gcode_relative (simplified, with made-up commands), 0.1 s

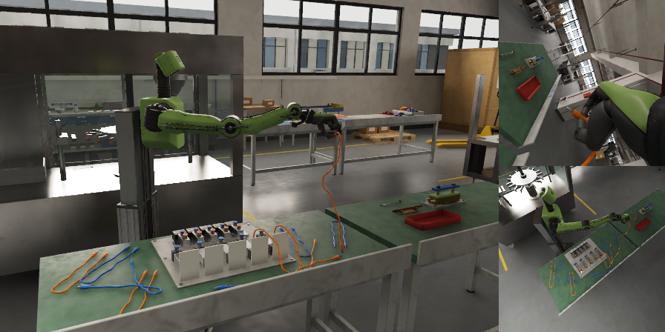R 874 -98 1336, 62 -29 -73, 73 55 40, 1, tips 19 35 106, 19 55 107, 6 46 62, -10 44 55. Base. Camera 747 -1870 1629, -14 96 -24, 99 15 1

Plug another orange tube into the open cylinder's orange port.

G91 G1 X0.5 Y3.6 Z-11.9 A1.9 B0.0 C-0.6 S0.4
M100 (thumb) -0.2 -2.0 1.0
M100 (index) 0.0 2.1 1.0
